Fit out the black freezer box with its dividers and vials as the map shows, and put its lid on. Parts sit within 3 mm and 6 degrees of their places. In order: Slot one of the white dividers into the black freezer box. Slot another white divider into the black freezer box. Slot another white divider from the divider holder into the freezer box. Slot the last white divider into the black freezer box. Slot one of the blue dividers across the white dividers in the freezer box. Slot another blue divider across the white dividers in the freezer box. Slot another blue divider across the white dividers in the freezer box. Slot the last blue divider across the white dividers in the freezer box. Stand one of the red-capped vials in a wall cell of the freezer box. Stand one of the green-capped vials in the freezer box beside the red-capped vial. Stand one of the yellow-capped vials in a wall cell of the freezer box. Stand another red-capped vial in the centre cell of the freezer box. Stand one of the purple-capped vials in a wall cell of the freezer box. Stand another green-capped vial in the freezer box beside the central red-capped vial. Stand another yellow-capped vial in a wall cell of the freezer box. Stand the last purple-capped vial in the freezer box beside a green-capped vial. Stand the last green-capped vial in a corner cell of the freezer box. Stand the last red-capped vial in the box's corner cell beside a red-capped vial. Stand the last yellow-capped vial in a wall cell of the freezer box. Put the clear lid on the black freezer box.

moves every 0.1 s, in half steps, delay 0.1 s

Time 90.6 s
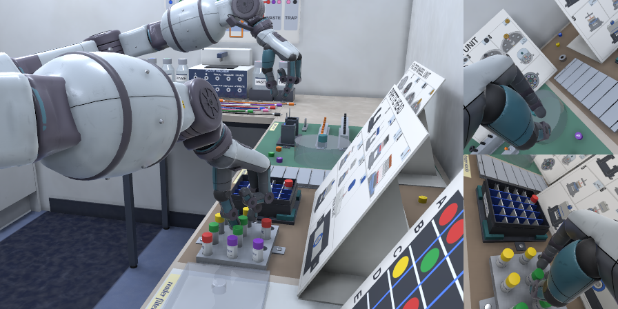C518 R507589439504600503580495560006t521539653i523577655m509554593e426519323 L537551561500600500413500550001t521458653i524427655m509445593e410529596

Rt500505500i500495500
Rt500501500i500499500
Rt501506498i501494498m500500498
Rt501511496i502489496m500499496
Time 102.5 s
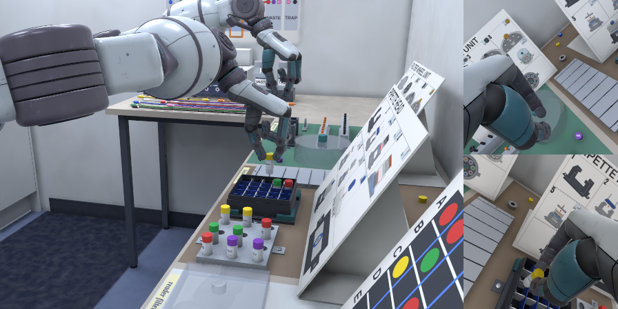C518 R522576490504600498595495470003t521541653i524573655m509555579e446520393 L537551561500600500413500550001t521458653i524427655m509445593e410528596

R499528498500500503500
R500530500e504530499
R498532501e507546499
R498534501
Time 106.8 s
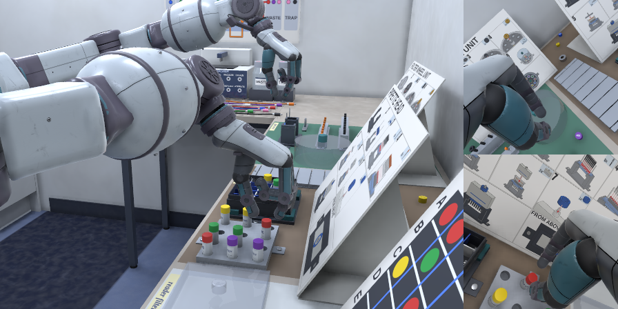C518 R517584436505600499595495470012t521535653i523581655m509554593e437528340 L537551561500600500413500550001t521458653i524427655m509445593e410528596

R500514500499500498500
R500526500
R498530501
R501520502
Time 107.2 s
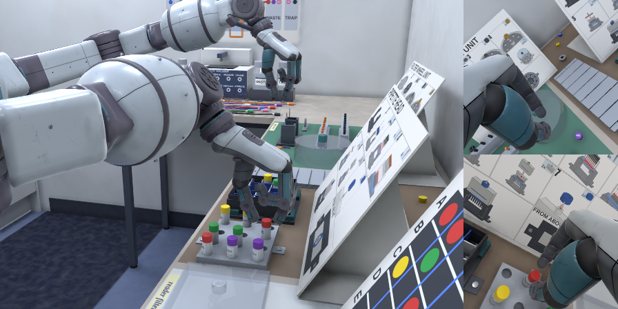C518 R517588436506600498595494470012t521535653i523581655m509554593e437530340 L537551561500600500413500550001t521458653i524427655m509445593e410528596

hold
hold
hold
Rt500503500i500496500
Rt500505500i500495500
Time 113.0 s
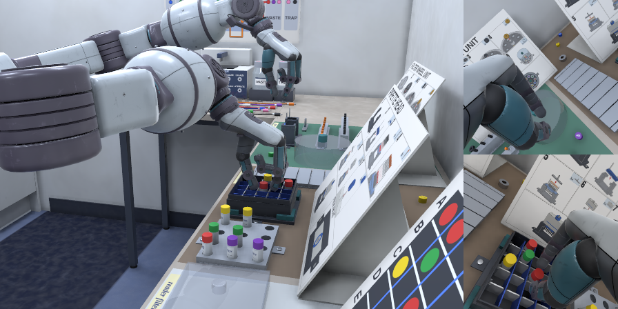C518 R519588478505600498595494470010t521536653i523580655m509554590e447529379 L537551561500600500413500550001t521458653i524427655m509445593e410529596

R498460491498496501500m500501502
R492448475500490500500
R484452448500486500500t501499500i500501500e487472429
R476474420501482502500m500500501e481482398
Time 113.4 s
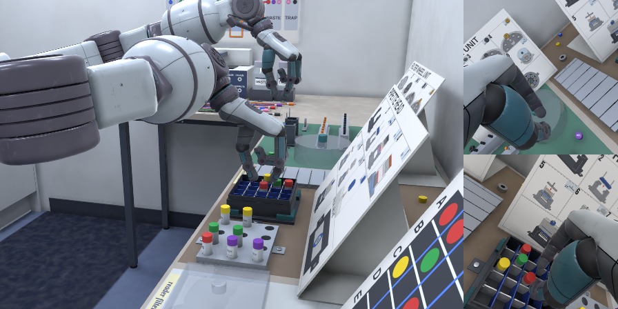C518 R518579475505600497597495475011t521536653i523580655m509554592e445524373 L537551561500600499413500550001t521458653i524427655m509445593e410528596

R471494401501480502500e475498379
R469506395501480502500e469510371
R468504398500480500500e462506375
R468506398500480500500e456512377
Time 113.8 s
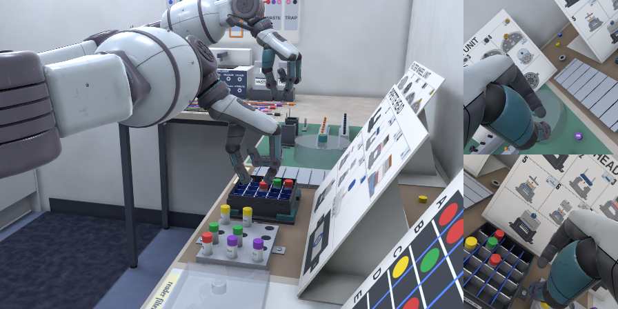C518 R512578456505600498599494488012t522535653i523581655m509554593e439524348 L537551561500600500413500550001t521458653i524427655m509445593e410529596

R468504398501480502500e451512384
R467504397501480502500e444512385
R470504397501480502500e440512393
R471504401501480502500e436516397
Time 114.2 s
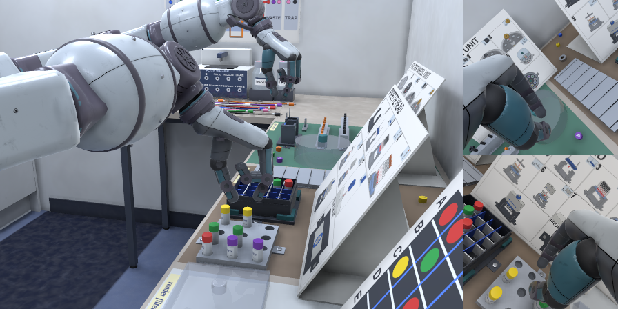C518 R507578438506600499600494500012t522535653i523581655m509554593e432526330 L536551561500600499413500550001t521458653i524427655m509445593e410529596

R475512419500484503500e443516415
R482524442498488501500e460518444
R491530468e477520467
R498524488e491512487
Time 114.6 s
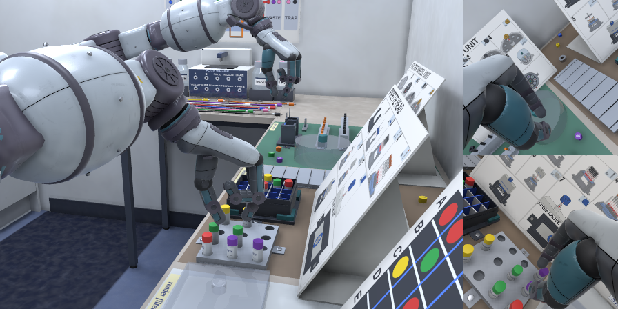C518 R501582420506600500599494513012t522535653i523581655m509554593e420530312 L536550561500600500413500550001t521458653i524427655m509445593e410529596

R500514497501500502500
hold
R500500500
hold
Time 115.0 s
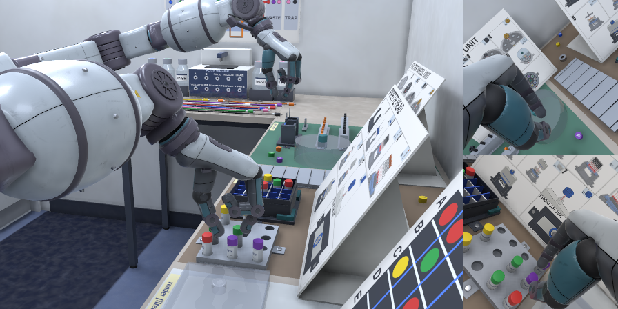C518 R501584419505600501599495513012t522535653i523581655m509554593e419531311 L537551561500600500413500550001t521458653i524427655m509445593e410529596

hold
R500514500
R500526500
R502528499500502500500
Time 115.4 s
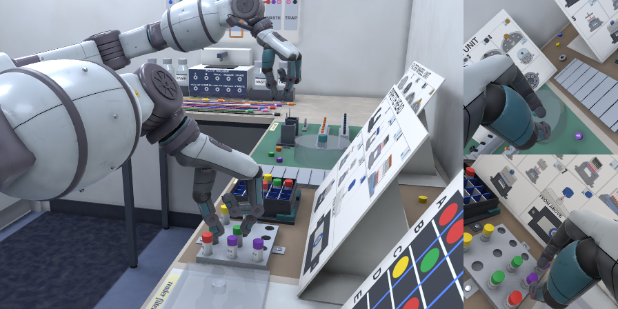C518 R501585420505600501599495513012t522535653i523581655m509554593e419532312 L537551561500600500413500550001t521458653i524427655m509445593e410529596

R502520499
hold
hold
hold
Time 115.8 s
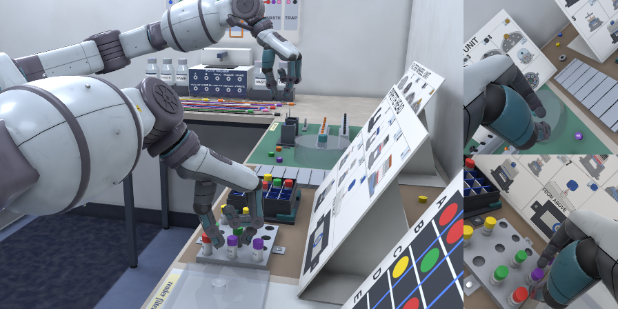C518 R501589419505600501599495512012t522535653i523581655m509554593e420534312 L537551561500600500413500550001t521458653i524427655m509445593e410529596

R500500500t500502500i500497500
Rt500504500i500496500
Ri500496500
Rt499503500i500496500
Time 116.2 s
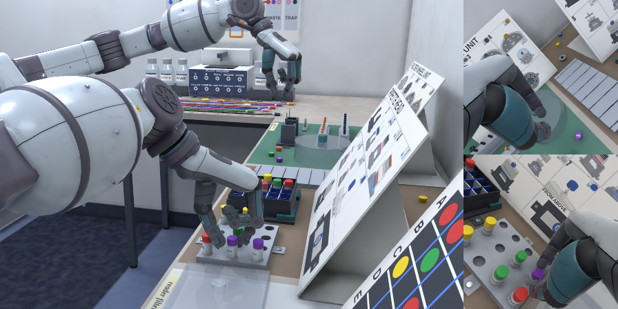C518 R501589419505600501599495512007t522538653i523578655m509554593e420534312 L537551561500600500413500550001t521458653i524427655m509445593e410529596

Rt499503500i500496500
Ri501495500
Rt500499500i500499500
Rt501504499i501495498m500500498
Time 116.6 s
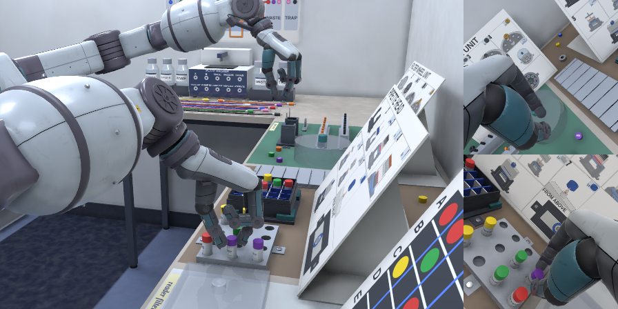C518 R501589419505600501599495512005t521539653i524575655m509554593e420534312 L537551561500600500413500550001t521458653i524427655m509445593e410529596

Rt502510497i502490496m500499496
Rt502514496i502488496
R500492500m500500496
R500476500m500500496
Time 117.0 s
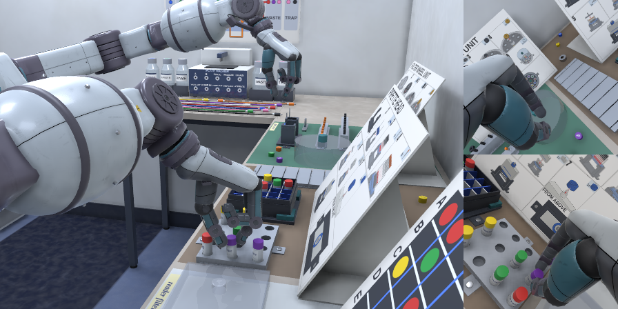C518 R501589419505600501599495512002t521541652i524573654m509553589e420534312 L537551561500600500413500550001t521458653i524427655m509445593e410529596

R503452503500504500500m500500496e500468503
R502430506500508500500m500500496e506454516
R511424528500514500500m500500496e521450537 Le500502500
R524436556500520500500e542456564
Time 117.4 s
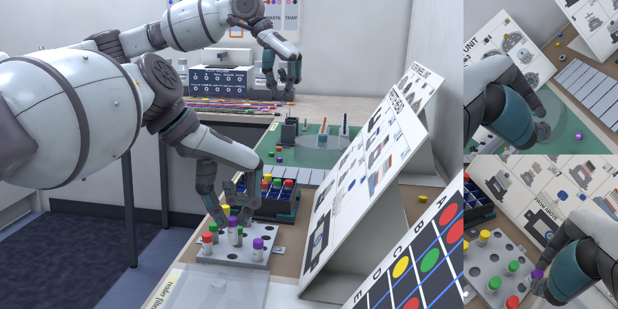C518 R502579420505600500599494508002t521541652i524573654m509554584e420529313 L537550561500600500413500550001t521458653i524427655m509445593e410528596

R537464584500522500500t502512497m500500496e562468597
R546482597500524500500e565476610
R547498602500524500500e563486617
R546500600499524498500m500502499e558490624
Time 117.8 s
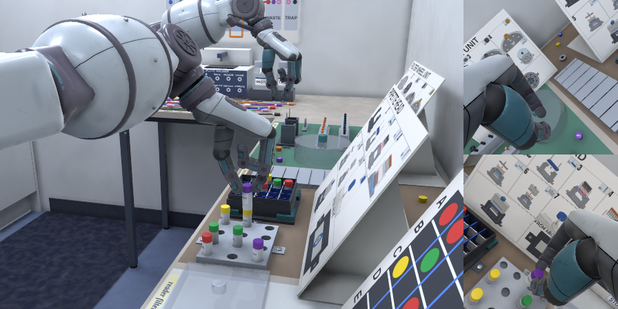C518 R509572437505600500600495493002t521541653i524573654m509554580e430522329 L537551561500600500413500550001t521458653i524427655m509445593e410529596

R546500600499522498500e551494625
R545498601499522498500e544492628
R538506588499520498500e532496612
R530510569500516497500
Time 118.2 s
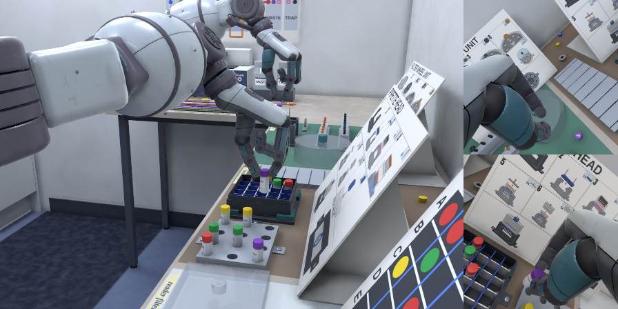C518 R519572459504600498597495476003t521541653i524573654m509556579e442520360 L537551561500600500413500550001t521458653i524427655m509445593e410529596

R521514543500510497500
R510518518502506499500
R505512503
R502506499500502500500
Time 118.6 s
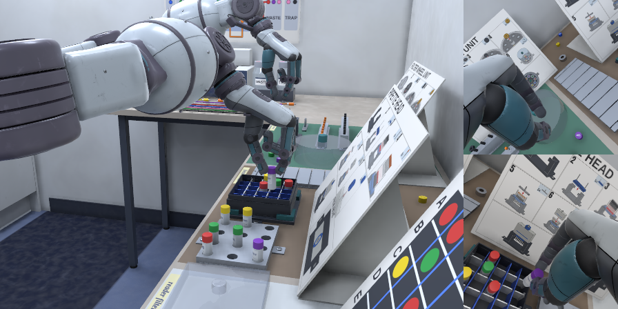C518 R522574464505600499595495470003t521541653i524573654m509556579e444522367 L537551561500600500413500550001t521458653i524427655m509445593e410529596

R500500500499500498500
hold
hold
R500510500500500503500
